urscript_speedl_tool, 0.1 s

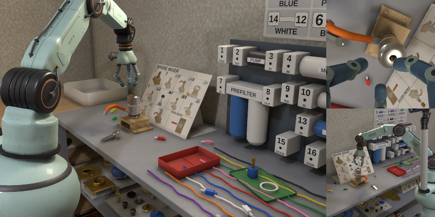R -161 326 1490, 4 100 1, 88 -4 47, 40, tips 0 -28 146, 24 14 146, -24 14 146. Base. Camera 547, 0 29 96, 100 1 0

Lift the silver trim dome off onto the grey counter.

speedl(in_tool([0.025, 0.071, 0.059, 0.10, 0.00, 0.47]), a=5)
rq_move(183)
set_thumb([0.000, 0.000, 0.000])
set_index([0.000, 0.000, 0.000])
set_middle([0.000, 0.000, 0.000])
set_base([0.000, 0.000, 0.00])
